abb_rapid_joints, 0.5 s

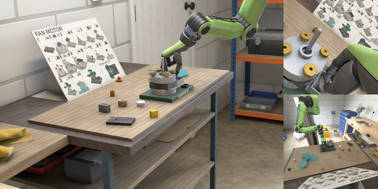R joints -13 34 122 -88 64, 387 -359 79, 0 0 -100, 64 -76 0, 5, tips 15 35 124, 24 53 126, 6 56 125, -10 43 56. Torso joints 790. Base. Camera 1243 1013 491, -45 -85 -29, -88 48 -4
MoveAbsJ [-13.1,33.7,121.8,-87.7,64.0], vmax, fine, tool0;
g_MoveTo 4.9;
Set_thumb [14.8,34.5,124.0];
Set_index [23.5,53.2,125.8];
Set_middle [6.3,55.6,125.0];
Set_ring [-10.1,42.8,55.9];
Set_torso [790.0];
Set_base [0.0,0.0,0.0];

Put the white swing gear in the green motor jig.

MoveAbsJ [-14.0,33.5,120.5,-84.6,62.6], vmax, fine, tool0;
g_MoveTo 0.0;
Set_thumb [14.8,37.6,123.0];
Set_index [23.5,51.1,124.8];
Set_middle [6.3,53.8,124.0];
Set_ring [-10.1,42.9,55.9];
